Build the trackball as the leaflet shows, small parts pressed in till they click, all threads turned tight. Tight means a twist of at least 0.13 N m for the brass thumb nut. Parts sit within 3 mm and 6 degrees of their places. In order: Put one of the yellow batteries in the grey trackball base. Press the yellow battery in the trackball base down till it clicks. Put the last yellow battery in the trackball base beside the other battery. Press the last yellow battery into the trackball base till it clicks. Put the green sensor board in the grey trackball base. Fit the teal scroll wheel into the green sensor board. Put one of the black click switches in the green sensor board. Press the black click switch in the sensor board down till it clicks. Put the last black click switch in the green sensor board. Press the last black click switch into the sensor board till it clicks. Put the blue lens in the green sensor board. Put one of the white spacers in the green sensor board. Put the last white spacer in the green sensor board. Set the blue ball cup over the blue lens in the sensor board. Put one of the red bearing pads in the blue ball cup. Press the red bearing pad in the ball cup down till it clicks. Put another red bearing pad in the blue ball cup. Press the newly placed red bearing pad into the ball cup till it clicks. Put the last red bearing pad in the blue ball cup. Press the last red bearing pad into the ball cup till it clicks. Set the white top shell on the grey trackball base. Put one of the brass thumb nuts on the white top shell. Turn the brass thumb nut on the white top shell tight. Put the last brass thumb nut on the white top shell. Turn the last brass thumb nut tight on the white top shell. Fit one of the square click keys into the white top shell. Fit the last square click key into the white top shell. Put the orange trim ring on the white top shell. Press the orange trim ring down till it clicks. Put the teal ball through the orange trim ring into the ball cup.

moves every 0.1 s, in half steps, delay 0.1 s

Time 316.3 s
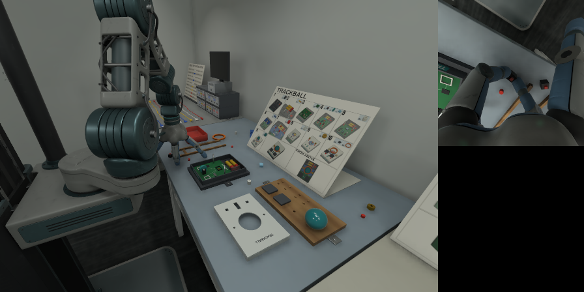C526 R455600424500600500483500599011t500487659i612500648m500517658r388500647e450480377

R500488500i503500497
R500488500i497500502
hold
R502496501
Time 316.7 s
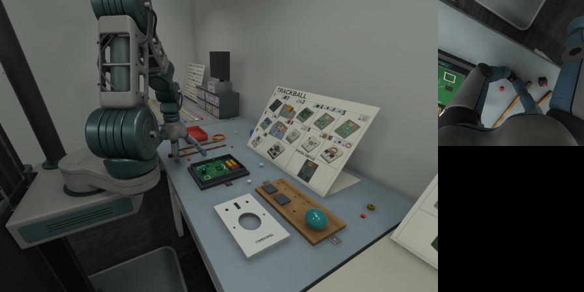C526 R455598424500600500483500599011t500487659i614500646m500517658r389500648e450479376

hold
R500500500
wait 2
R503484499
R506468497500502500500
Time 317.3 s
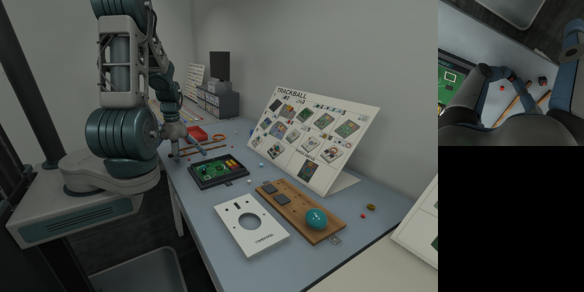C526 R455598424500600500483500599011t500487659i611500648m500517658r389500648e450479375

R515464490499516502500
R522470484499534502500
R534476477500556500500
R545482470500574500500
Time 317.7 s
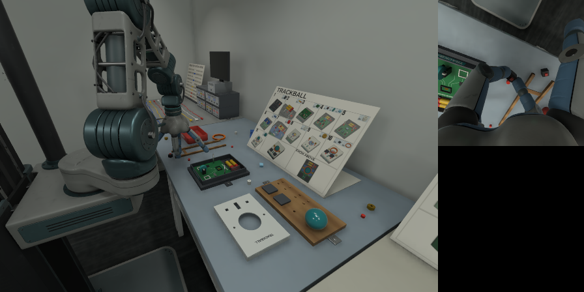C526 R458591422499600500496500600011t500487659i611500648m500517658r389500648e450477369

R554488463497584501500
R556492462497586501500
R555492464500586500500
R551494464500582500500
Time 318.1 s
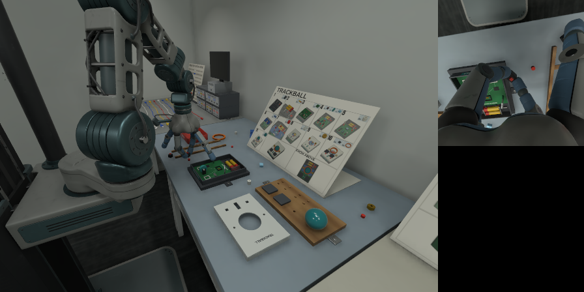C526 R468588415499600500553501585011t500487659i611500648m500517658r389500648e452477363

R543506471500568500500
R531518480500550500500
R518530487498526499500
R508532493
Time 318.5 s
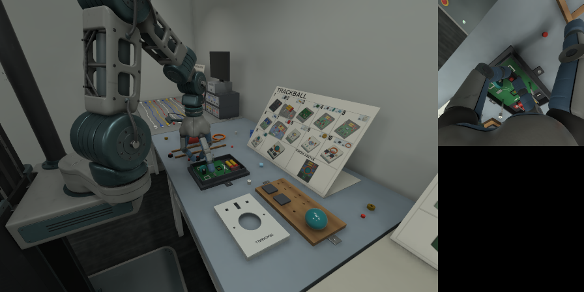C526 R478589409499600501588501548011t500487659i611500648m500517658r389500648e453477360

R504522497501500498500
hold
R500500500500500500500
hold
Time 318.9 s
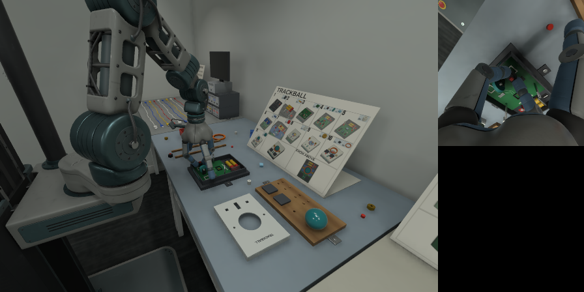C526 R479594408500600501589500545011t500487659i611500648m500517658r389500648e455478362

hold
R498508499e497510501
R498516499503502499500e499510502
R498514499
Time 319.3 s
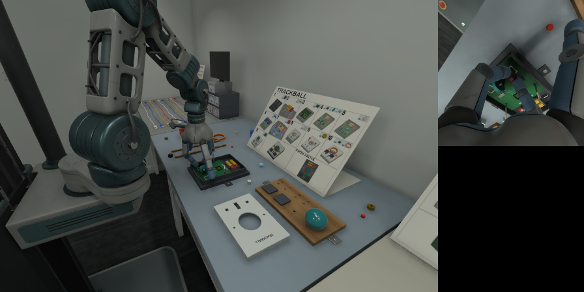C526 R479594408499600500589501545011t500487659i611500648m500517658r389500648e455479363

hold
R499502502
hold
hold
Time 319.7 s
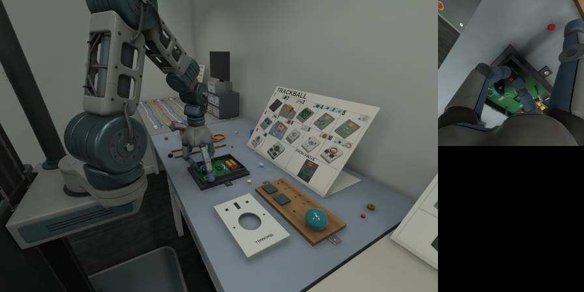C526 R479596408500600501590500544011t500487659i611500648m500517658r389500648e455479363

R498502499
hold
R499500497
hold
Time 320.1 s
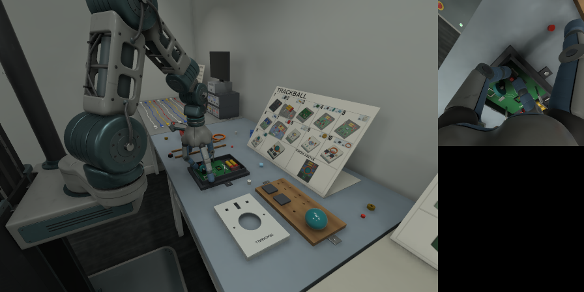C526 R479597408500600501590500544011t500487658i611500648m500517658r389500648e455479363

R501502498
hold
R502502501
hold
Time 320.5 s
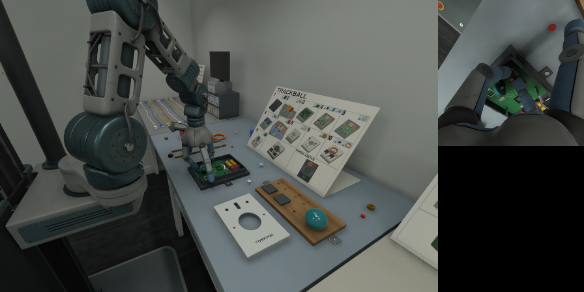C526 R479597408500600501590500544011t500487658i611500648m500517658r389500648e455479363

hold
hold
hold
Rt500502499m500496498
Rt500501500m500499500
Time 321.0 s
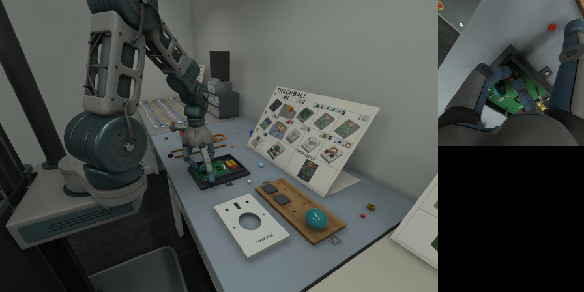C526 R479597408500600501590500544011t500487658i611500648m500517658r389500648e455479363

Rt500498500m500502500
Rt500496500m500504500
Rt500492499i504500497m500505499r496500497
R498502499t500492499i508500494m500503499r492500494
